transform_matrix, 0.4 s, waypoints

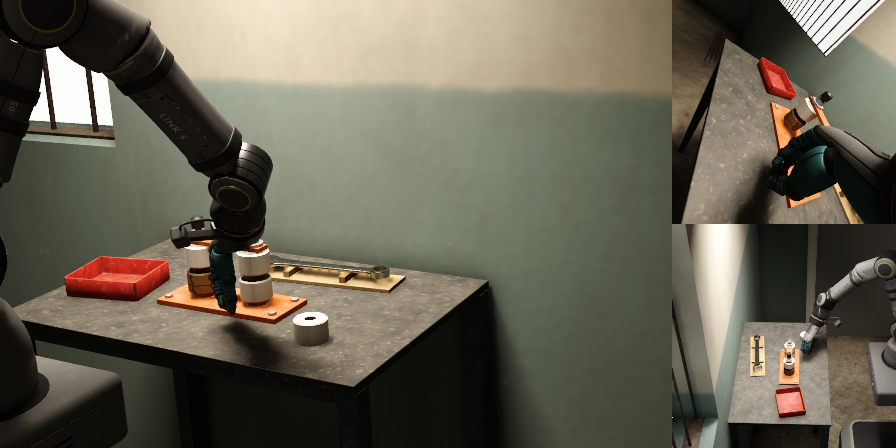R 422 -58 841, 0 0 -100, 69 72 0, 11, tips 12 28 104, 19 50 105, 6 52 105. Base. Camera -609 -860 1319, 82 50 -28, 51 -86 -6
matrix: -0.723 0.691 0.004 0.422 0.691 0.723 -0.001 -0.058 -0.004 0.002 -1.000 0.841; gripper: 0.011; thumb: 0.012 0.028 0.104; index: 0.019 0.050 0.105; middle: 0.006 0.052 0.105
base: 0.000 0.000 0.000

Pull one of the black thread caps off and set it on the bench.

matrix: -0.761 0.649 0.004 0.415 0.649 0.761 -0.001 -0.060 -0.004 0.002 -1.000 0.812; gripper: 0.000; thumb: 0.013 0.035 0.102; index: 0.019 0.048 0.104; middle: 0.006 0.047 0.103
